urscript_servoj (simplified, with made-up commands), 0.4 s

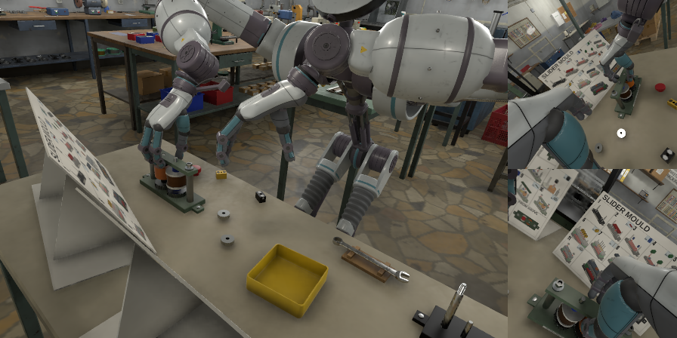R joints -17 136 46 125 65 -56 88, 689 -149 111, 0 0 -100, 100 1 0, 39, tips 21 28 153, 30 88 155, 6 88 155. L joints 148 55 -104 125 86 -56 35, 636 101 193, 0 0 -100, -78 63 0, 119, tips 21 13 152, 30 -130 153, 6 -130 155. Torso joints 348. Base. Camera 1152 532 514, -67 -57 -47, -67 74 7
right: servoj([-0.3004, 2.3704, 0.8111, 2.1840, 1.1312, -0.9700, 1.5316])
right: rq_move(170)
right: set_thumb([0.021, 0.028, 0.153])
right: set_index([0.030, 0.088, 0.155])
right: set_middle([0.006, 0.088, 0.155])
left: servoj([2.5913, 0.9675, -1.8155, 2.1884, 1.4937, -0.9825, 0.6144])
left: rq_move(0)
left: set_thumb([0.021, 0.013, 0.152])
left: set_index([0.030, -0.130, 0.153])
left: set_middle([0.006, -0.130, 0.155])
set_torso([0.348])
set_base([0.000, 0.000, 0.0000])

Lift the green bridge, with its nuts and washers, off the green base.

right: servoj([-0.3006, 2.3708, 0.8112, 2.1839, 1.1307, -0.9703, 1.5333])
right: rq_move(191)
right: set_thumb([0.021, 0.033, 0.153])
right: set_index([0.030, 0.083, 0.155])
right: set_middle([0.006, 0.082, 0.155])
left: rq_move(1)
left: set_thumb([0.021, 0.014, 0.152])
left: set_middle([0.006, -0.131, 0.155])
set_base([0.000, 0.000, -0.0001])
